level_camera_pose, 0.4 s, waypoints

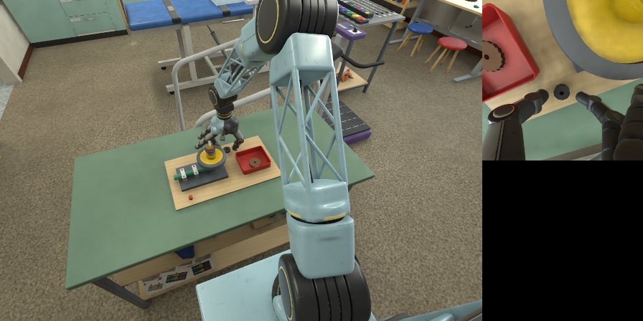R -67 784 743, 0 100 0, -99 0 10, 51, tips 0 -39 176, 30 125 157, 0 35 178, -30 125 156. Base. Head -20 50. Camera 1629, 0 77 64, 100 0 0
R483696436500600500401500510051t500500500i500500500m500500500r500500500 B500500500 E500500

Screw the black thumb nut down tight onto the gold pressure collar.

R483700436500600501400499510032t500510499i500496503m500486498r500495505 B500500501
